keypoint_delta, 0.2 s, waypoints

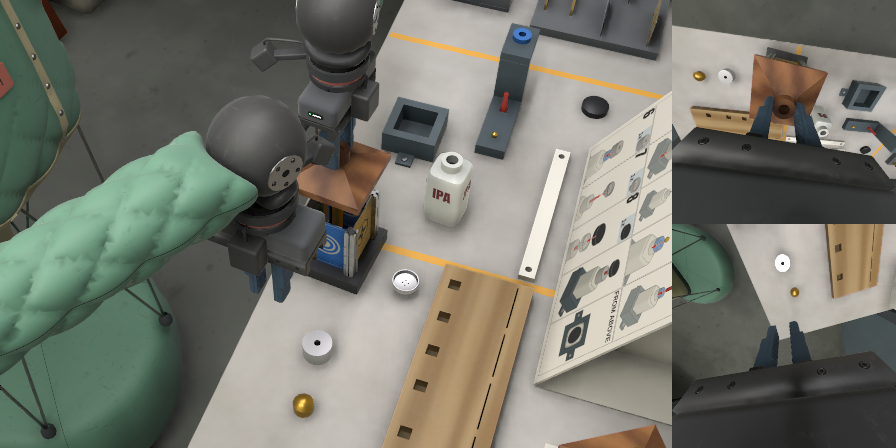R -67 832 582, 0 100 0, 91 0 -41, 17. L 4 863 803, 0 100 0, 43 0 90, 29. Camera 1873, 0 78 62, 100 0 0

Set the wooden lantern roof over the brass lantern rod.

R500500500 L501505501487501474512501525
